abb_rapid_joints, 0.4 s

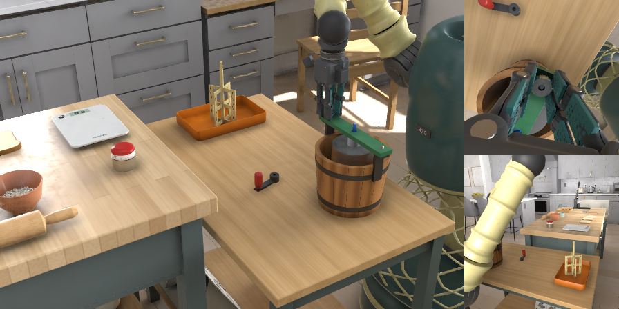R joints 154 25 49 119 141 68 144, 539 -33 237, -1 0 -100, -99 -12 0, 24. Torso joints 404. Camera 1530 1201 1010, -42 -76 -50, -87 50 -2
MoveAbsJ [154.3,25.3,49.4,118.8,141.5,67.5,143.7], vmax, fine, tool0;
g_MoveTo 23.9;
Set_torso [404.2];

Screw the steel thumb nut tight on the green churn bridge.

MoveAbsJ [159.2,20.9,43.3,118.8,147.2,63.9,164.7], vmax, fine, tool0;
g_MoveTo 39.1;
